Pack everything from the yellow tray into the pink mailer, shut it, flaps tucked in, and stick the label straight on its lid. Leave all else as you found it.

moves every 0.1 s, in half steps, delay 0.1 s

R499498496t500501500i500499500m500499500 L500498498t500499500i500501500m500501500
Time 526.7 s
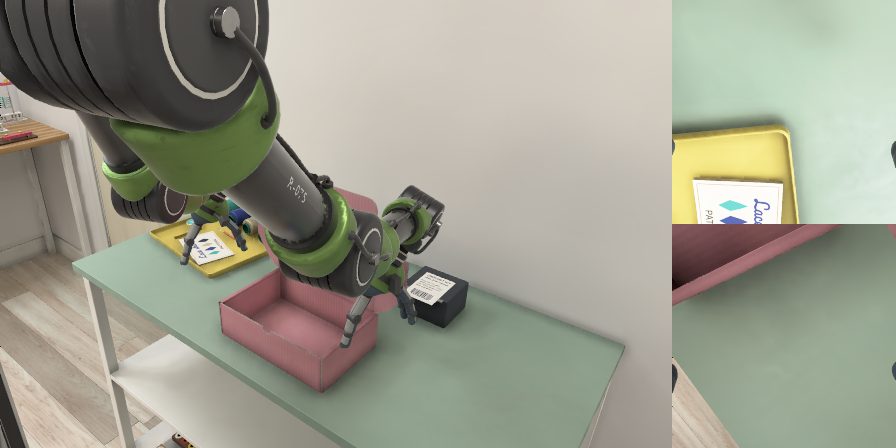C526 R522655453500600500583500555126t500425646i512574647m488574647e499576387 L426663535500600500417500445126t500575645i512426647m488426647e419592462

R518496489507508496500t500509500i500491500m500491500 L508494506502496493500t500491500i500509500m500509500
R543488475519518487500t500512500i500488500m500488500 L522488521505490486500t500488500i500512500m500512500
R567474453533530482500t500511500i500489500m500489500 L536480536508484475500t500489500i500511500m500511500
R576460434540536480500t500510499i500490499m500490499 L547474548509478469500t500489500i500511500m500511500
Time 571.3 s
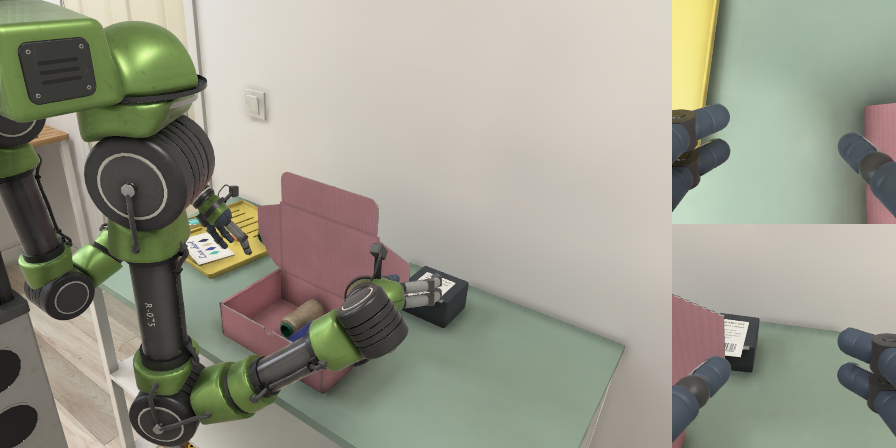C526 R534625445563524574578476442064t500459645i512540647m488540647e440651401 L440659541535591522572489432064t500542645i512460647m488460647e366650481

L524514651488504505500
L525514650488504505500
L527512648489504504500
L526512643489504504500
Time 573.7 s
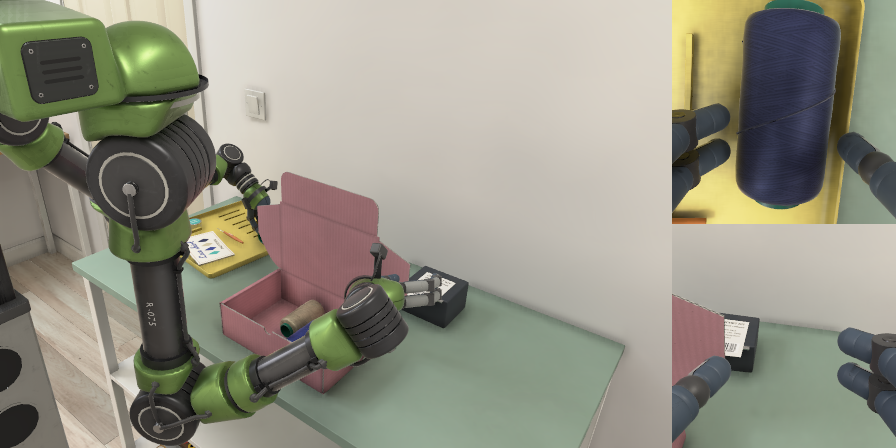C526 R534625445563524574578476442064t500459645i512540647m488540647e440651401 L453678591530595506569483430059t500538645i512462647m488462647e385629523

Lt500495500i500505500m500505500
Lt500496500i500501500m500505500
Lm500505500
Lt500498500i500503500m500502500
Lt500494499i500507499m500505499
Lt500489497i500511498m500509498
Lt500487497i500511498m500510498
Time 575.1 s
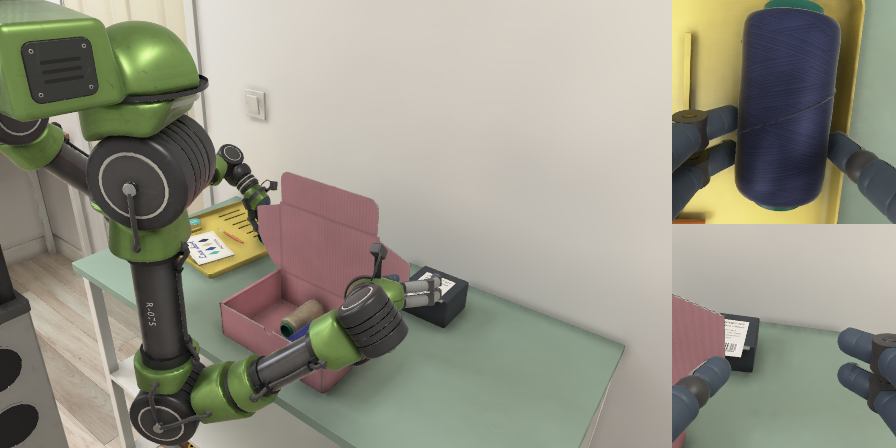C526 R534625445563524574578476442064t500459645i512540647m488540647e440651401 L453677591530595506569483430048t500532645i512467647m488467646e385629522

L478426452505498504500
L466430411508496506500
L458446373512494508500
L455462352514492509500
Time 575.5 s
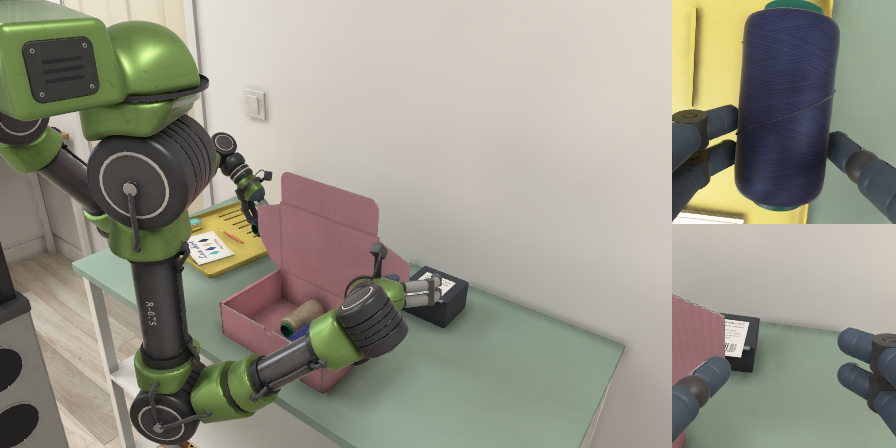C526 R534625445563524574578476442064t500459645i512540647m488540647e440651401 L448666579527596511571488431048t500532645i512467647m488467646e381638511

L453476342514492512500
L455480339514492512500
L455482339514494512500
L457482340514494512500
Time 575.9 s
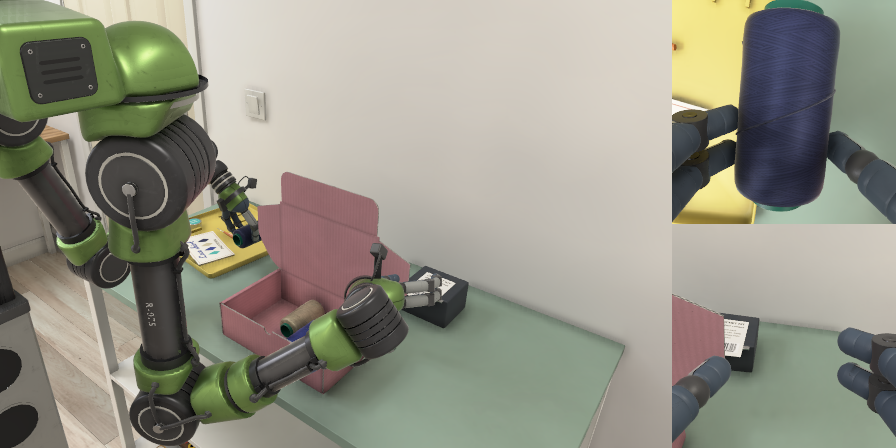C526 R534625445563524574578476442064t500459645i512540647m488540647e440651401 L441662551520596521575499434048t500532645i512467647m488467646e372648488

L465480340515492513500
L479476339517492514500
L509468340521494515500
L534462345523494517500
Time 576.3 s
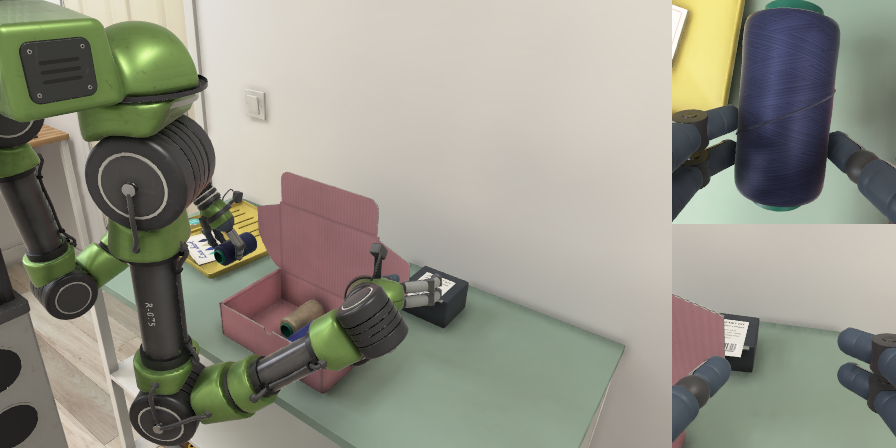C526 R534625445563524574578476442064t500459645i512540647m488540647e440651401 L437658524510594532578513438048t500532645i512467647m488467646e362651471

L556460351524494518500
L566468354523494517500
L578498364514496520500
L584536379508498522500
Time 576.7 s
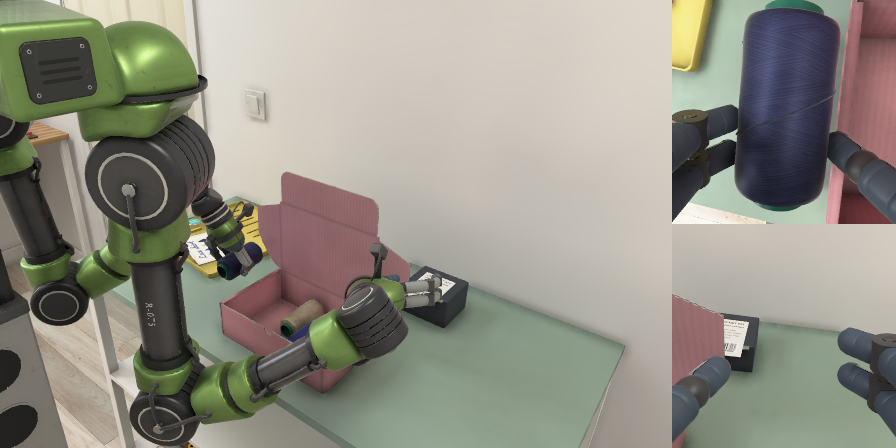C526 R534625445563524574578476442064t500459645i512540647m488540647e440651401 L447653499498589545577530444048t500532645i512467647m488467646e368651470

L580570405499498523500
L569592430494500519500
L544602464494500513500
L520600488
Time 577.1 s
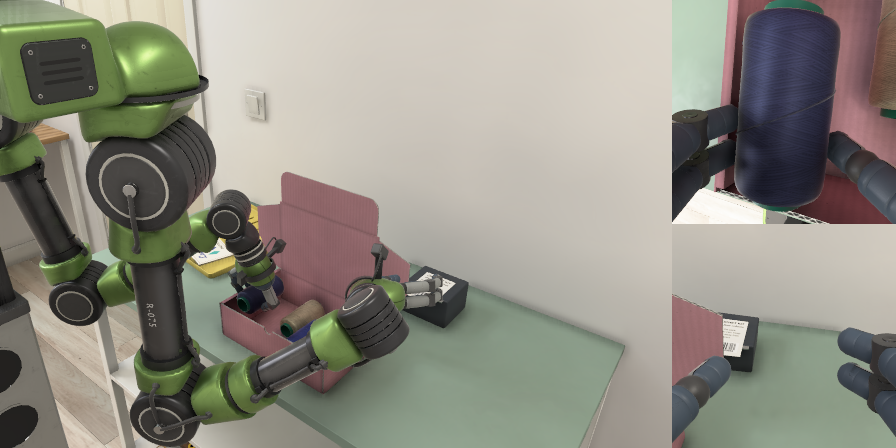C526 R535625445563524574578476442064t500459645i512540647m488540647e440651401 L460667485486588545573539444048t500532645i512467647m488467646e378649468

L507578501
L506552500
L504526498
hold
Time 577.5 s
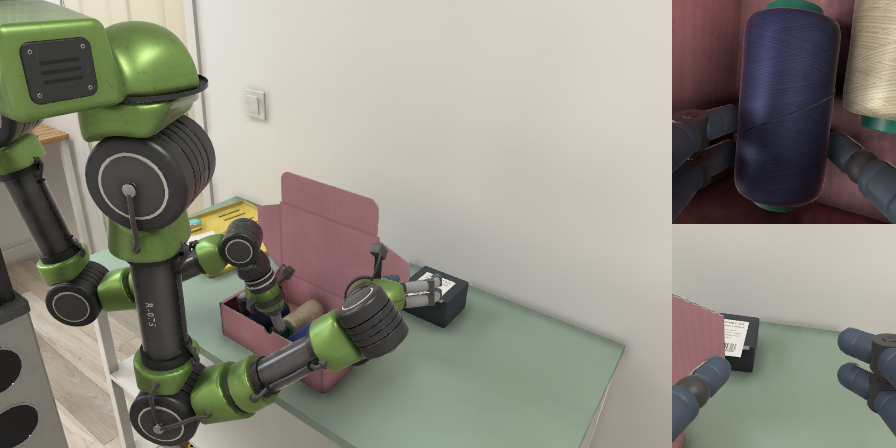C526 R534625445563524574578476442064t500459645i512540647m488540647e440651401 L462678485486589544573539444048t500532645i512467647m488467646e375650468

hold
L498498499
hold
Lt500491498i500509498m500508499
Lt500497500i500503500m500503500
Lt500501500i500499500m500499500
Lt500502500i500498500m500498500
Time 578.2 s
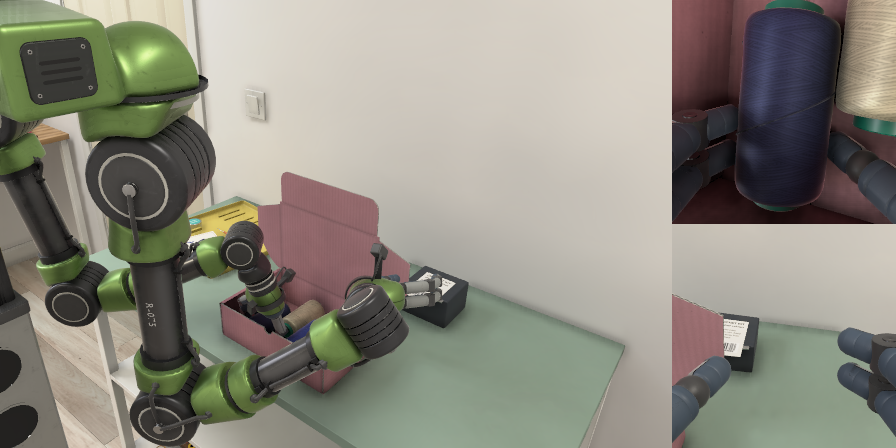C526 R535625445563524574578476442064t500459645i512540647m488540647e440651401 L462678484486589544573539444049t500533645i512467647m488466647e375650468

Lt500503500i500496500m500496500
Lt500503500i500496500m500496500
Lm500497500
Lt500503500
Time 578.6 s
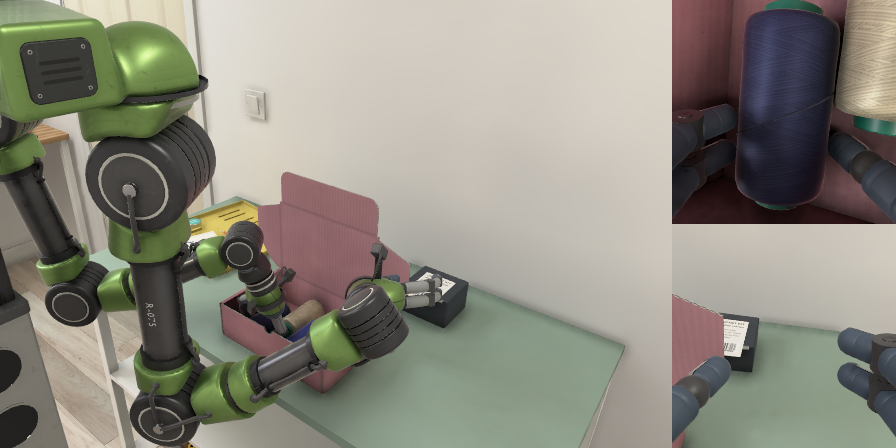C526 R535625445563524574578476442064t500459645i512540647m488540647e440651401 L462678484486589544573539444056t500536645i512463647m488463647e375650468

hold
L497498500
L498492499i500501500
L498472493498498499500
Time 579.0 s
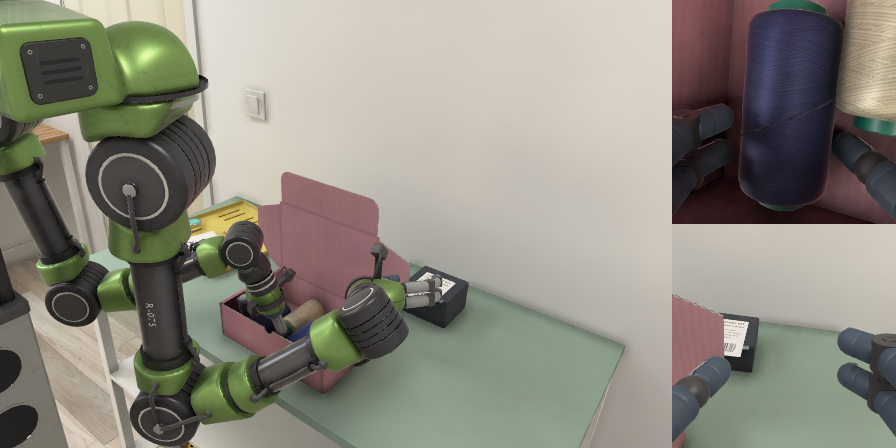C526 R535625445563524574578476442064t500459645i512540647m488540647e440651401 L462678484486589544573539444059t500538645i512462647m488462647e375650468

L492446491498496499500
L473418511497486495500
L448404540494476492500
L427406571492468488500
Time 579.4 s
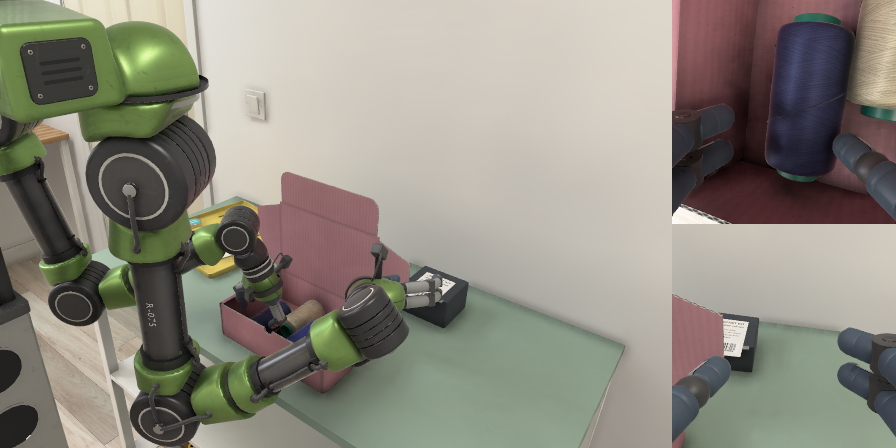C526 R535625444563524574578476442064t500459645i512540647m488540647e440651401 L458666486486590541578536448059t500538645i512463647m488462647e376650469

L417420592490464487500
L417450613493462486500
L421480627493460489500
L425502635495460490500
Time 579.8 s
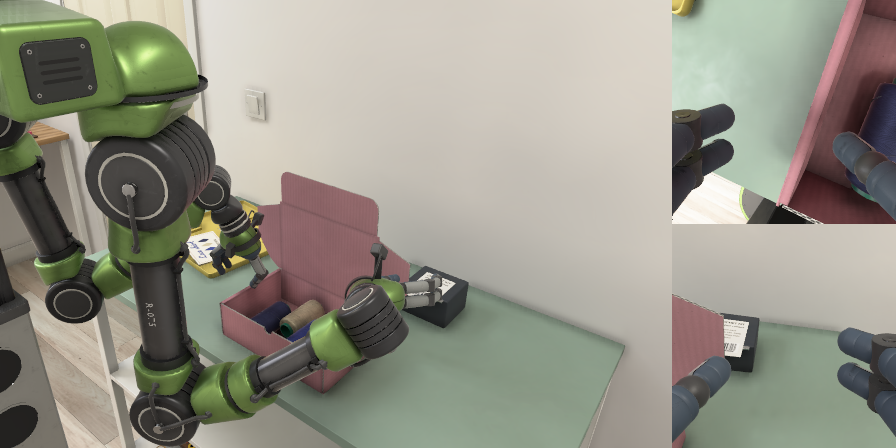C526 R534625445563524574578476442064t500459645i512540647m488540647e440651401 L445656504485593532590526465059t500538645i512463647m488462647e371651472

L428510638495460490500
L428514638495462490500
L429516639495462490500
L431516641495462490500
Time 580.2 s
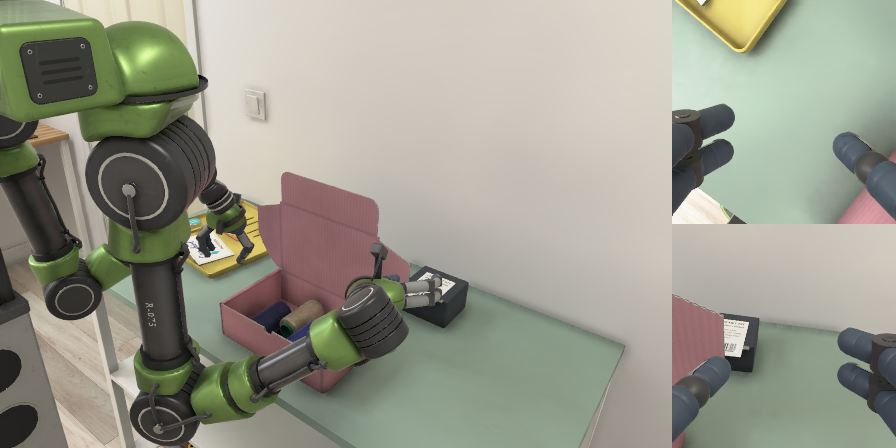C526 R534625445563524574578476442064t500459645i512540647m488540647e440651401 L432658528484596525597520487059t500538645i512463647m488462647e367651475

L432518642493464489500
L432518642493464489500
L431520641493464489500
L431518641493464489500
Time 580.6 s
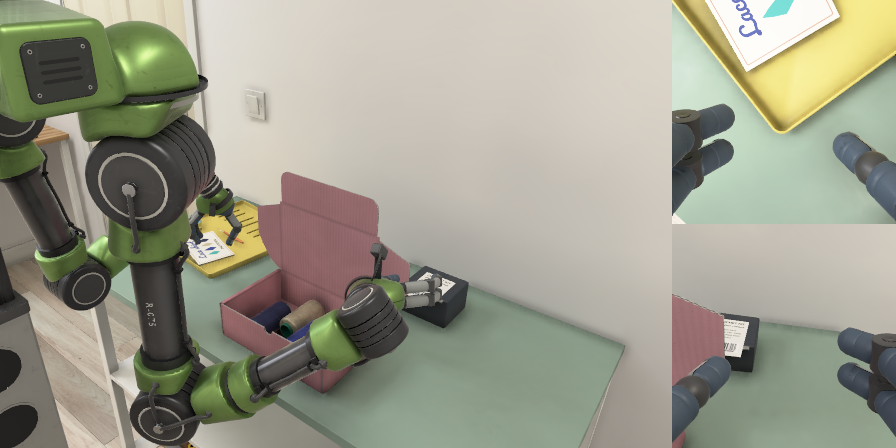C526 R534625445563524574578476442064t500459645i512540647m488540647e440651401 L421661553486598516599513508059t500538645i512463647m488462647e368650483

L432518642495464488500
L432518642495464488500
L432520642495464488500
L431518641492466488500
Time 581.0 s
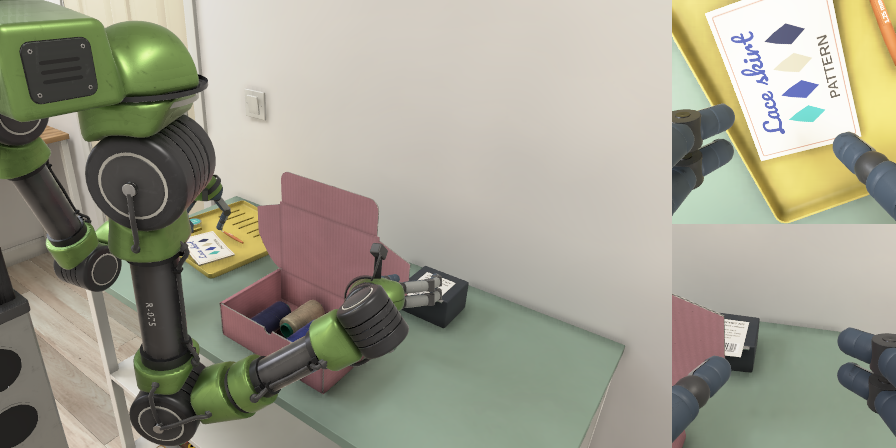C526 R534625445563524574578476442064t500459645i512540647m488540647e440651401 L409665577490599509595507529059t500538645i512463647m488462647e369647496

L432518639492466488500
L434518638493466489500
L436518635493466489500
L443514617495470490500
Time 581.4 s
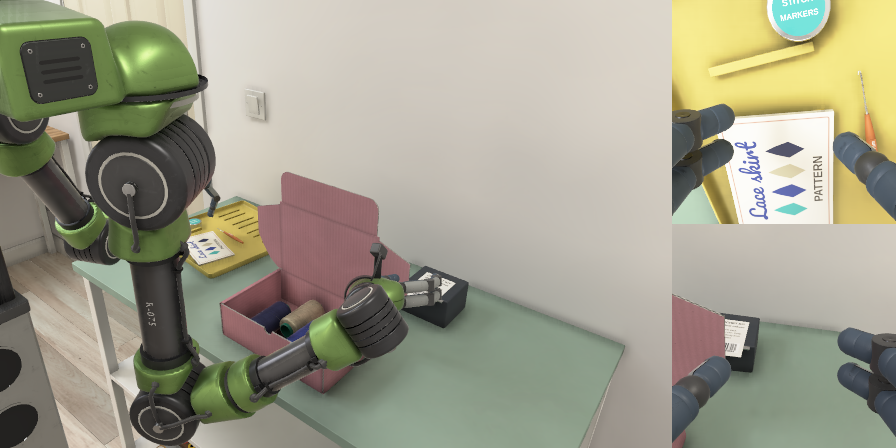C526 R534625445563524574578476442064t500459645i512540647m488540647e440651401 L398668602496600502588502548059t500538645i512463647m488462647e367640512

L457510592496476492500
L472506555
L488502524501492498500
hold
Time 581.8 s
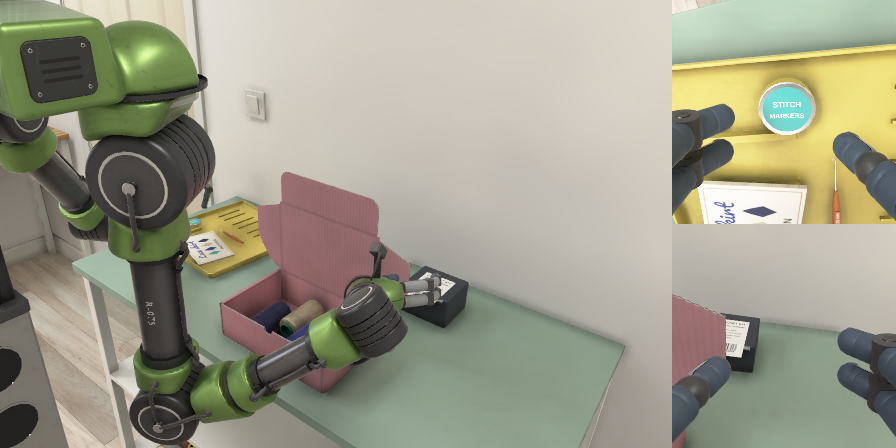C526 R534625445563524574578476442064t500459645i512540647m488540647e440651401 L392670614500600499582500557059t500538645i512463647m488462647e365635521

hold
hold
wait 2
L501498498
L503498497
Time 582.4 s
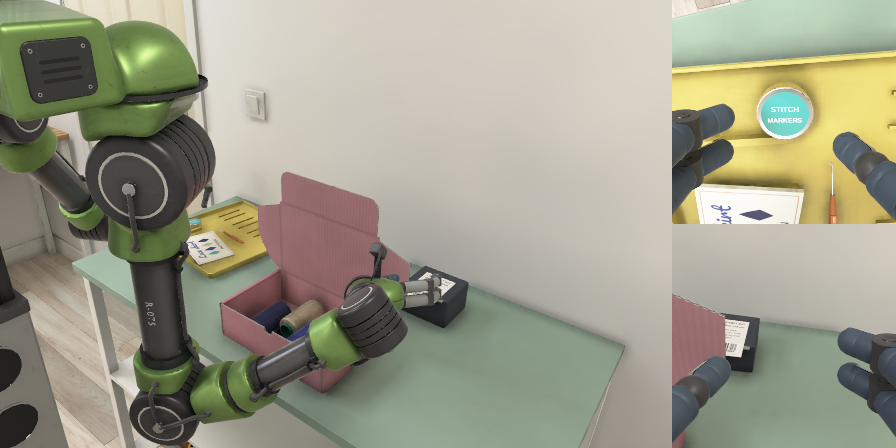C526 R534625445563524574578476442064t500459645i512540647m488540647e440651401 L392670614500600500582500558059t500538645i512463647m488462647e366635521

hold
hold
hold
L500524497
L501548498
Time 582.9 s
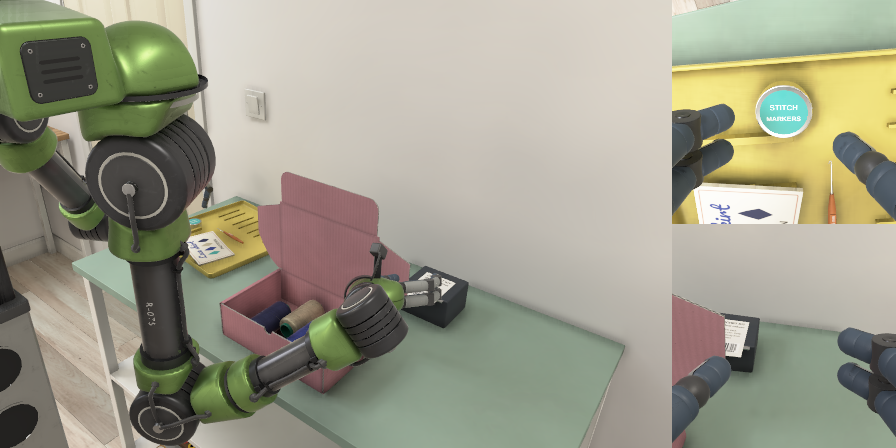C526 R534625445563524574578476442064t500459645i512540647m488540647e440651401 L392670614500600500582500558059t500538645i512463647m488462647e366635520

L501566498
L501562498
L500542497
hold
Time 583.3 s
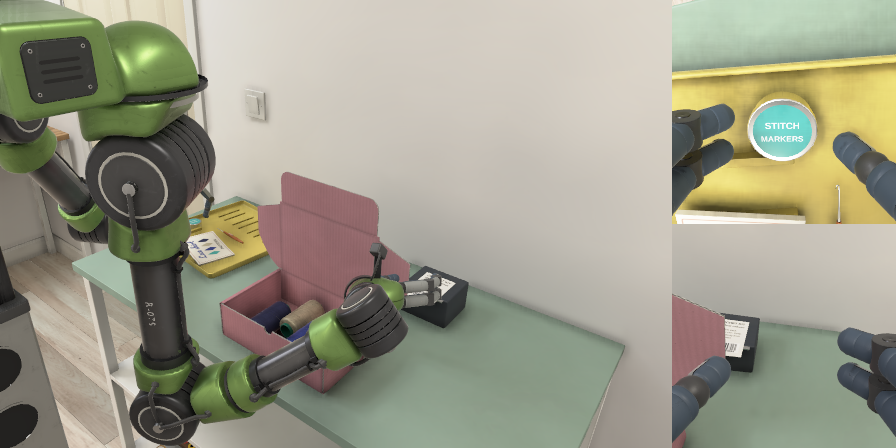C526 R534625445563524574578476442064t500459645i512540647m488540647e440651401 L392681614500600500582500558059t500538645i512463647m488462647e366636519

hold
Lt500496500i500504500m500504500
L498500499t500489500i500511500m500511500
Lt500497500i500503500m500503500
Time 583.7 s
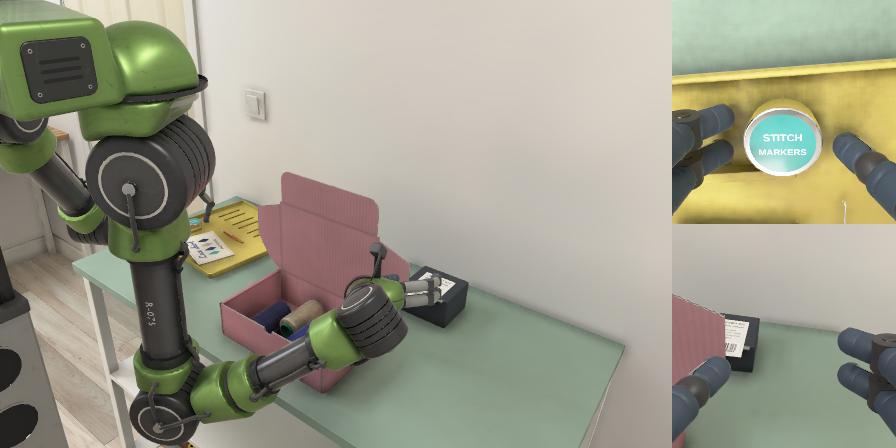C526 R534625445563524574578476442064t500459645i512540647m488540647e440651401 L392682614500600500582500558056t500537645i512464647m488463647e366636519

Lt500498500i500503500m500502500
Lt500499500i500501499m500501500
Lt500494499i500505499m500505499
Lt500497500i500504500m500503500
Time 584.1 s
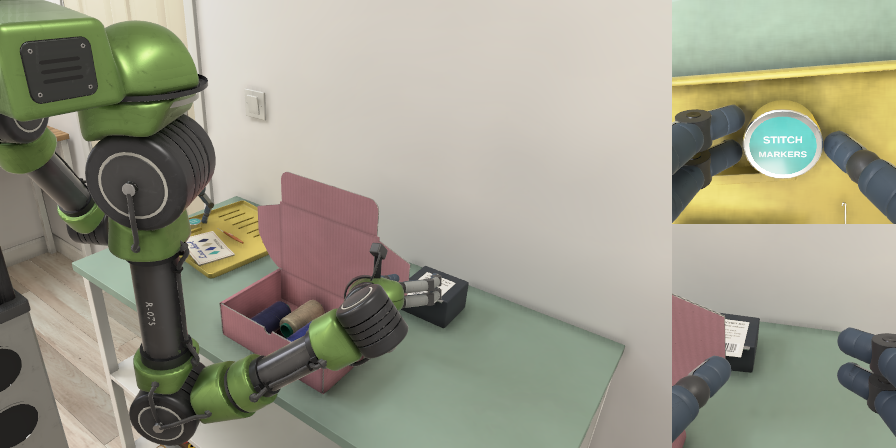C526 R534625445563524574578476442064t500459645i512540647m488540647e440651401 L392682614500600500582500558045t500531645i512470646m488469647e365636519

Lt500499500i500501500m500501500
Lt500496500i500503500m500503500
Lt500492499i500506499m500506499
Lt500490497i500508498m500508498
Li500508498
Lt500490497i500510498m500509498
Lt500490498
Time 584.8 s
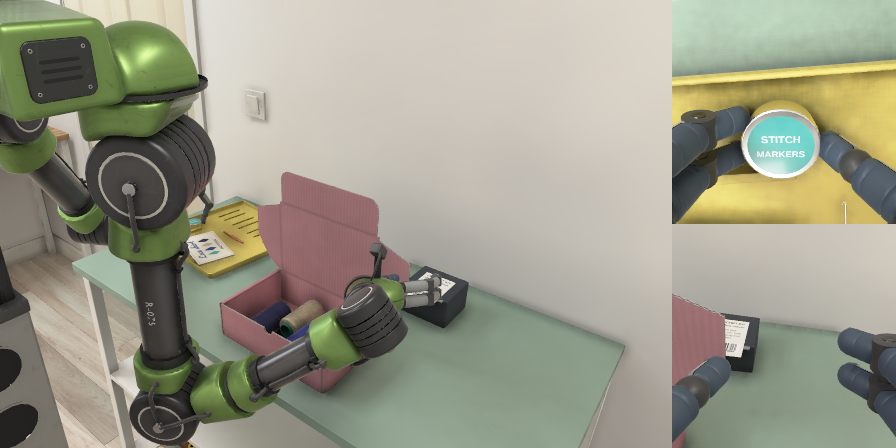C526 R534625445563524574578476442064t500459645i512540647m488540647e440651401 L392682614500600500582500558038t500528644i512472646m488472646e365636519

hold
hold
L505472491500502500500
L511448478501504498500
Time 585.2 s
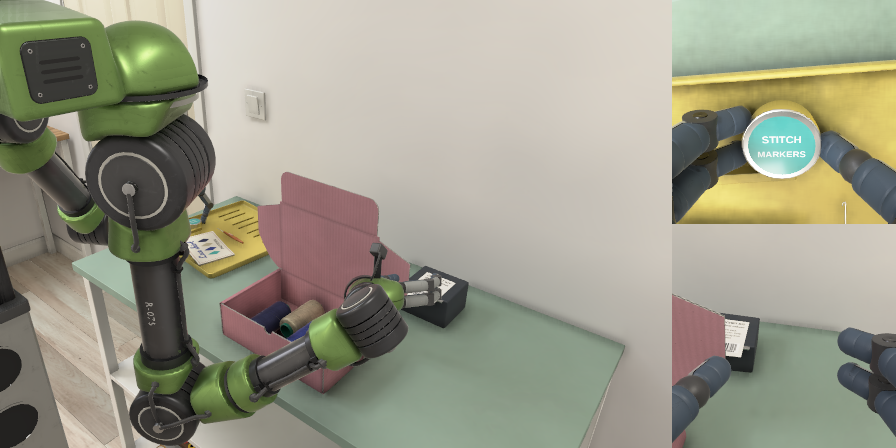C526 R534625445563524574578476442064t500459645i512540647m488540647e440651401 L392682614500600500582500558038t500528645i512473646m488472646e365636518

L528440439501512498500
L545448400501520498500
L560458370504526498500t500491498i500508498m500507499
L566464357504528498500
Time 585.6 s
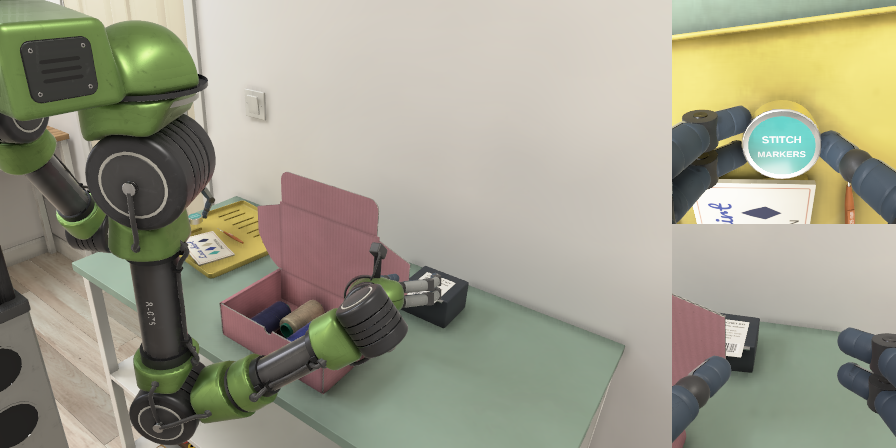C526 R534625445563524574578476442064t500459645i512540647m488540647e440651401 L398673602501600501586499551038t500528645i512473646m488472646e367642509

L567468352504528498500
L567470352501528498500
L567470352501528498500
L568470351501530498500
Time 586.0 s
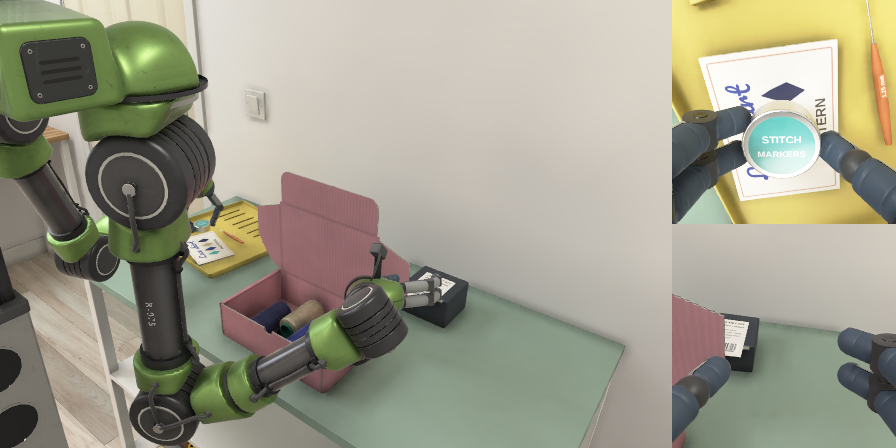C526 R534625445563524574578476442064t500459645i512540647m488540647e440651401 L410667577502600504593497536038t500528645i512473646m488472646e367648492

L568470351503530497500
L570470352503530497500
L570470352503528497500
L573472355503530497500
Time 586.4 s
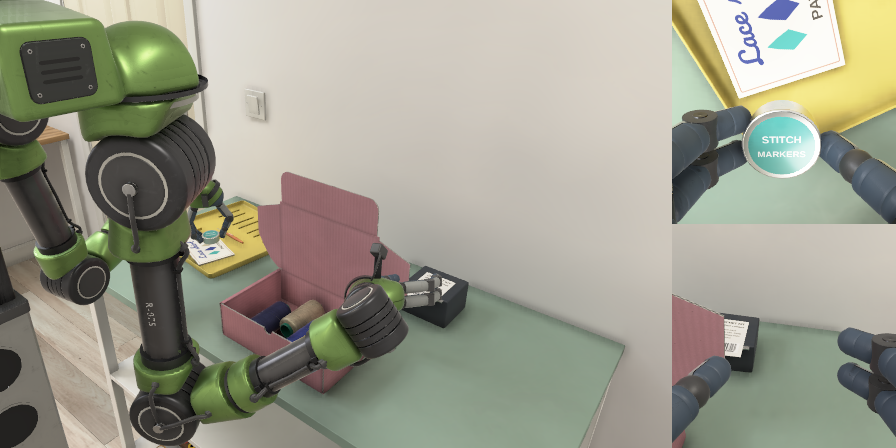C526 R534625445563524574578476442064t500459645i512540647m488540647e440651401 L422662551504600506598495518038t500528645i512473646m488472646e365651479

L580476358503530497500
L588482365503532497500
L598488368504532498500
L604492373504532498500t500492498i500507498
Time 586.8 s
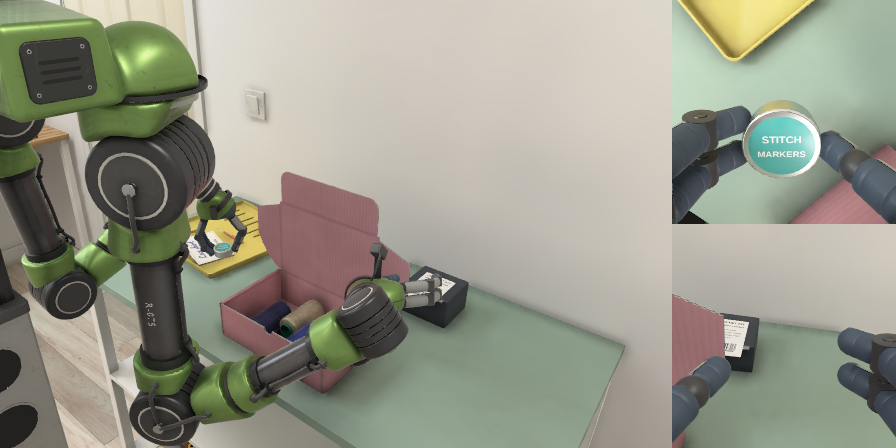C526 R534625445563524574578476442064t500459645i512540647m488540647e440651401 L436658527506600508600494500038t500528645i512473646m488472646e364651473

L610494376503534500500
L613498378502534501500
L619504384497536503500
L619512394495536506500
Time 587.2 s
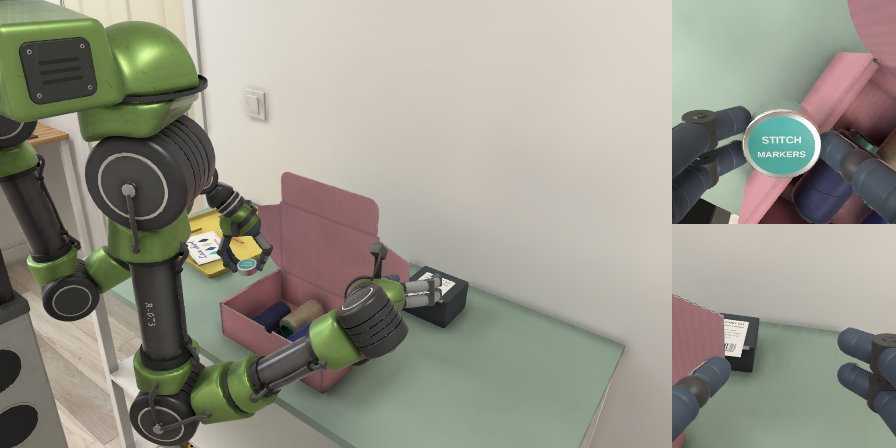C526 R534625445563524574578476442064t500459645i512540647m488540647e440651401 L456657506506599509598496480038t500528645i512472646m488472646e371650474

L602530413494532508500
L578548435495524506500
L545556462495514503500
L521552484
